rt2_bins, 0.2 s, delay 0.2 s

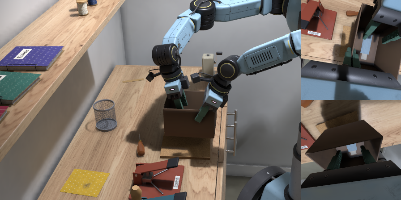R 561 -164 132, -18 17 -97, -71 -70 1, 58. L 566 -70 141, 34 -33 -88, -71 -70 -1, 2. Camera 1313 828 893, -46 -73 -50, -82 56 -7

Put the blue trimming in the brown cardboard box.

0 130 114 155 128 128 128 120 138 133 123 128 128 134 255
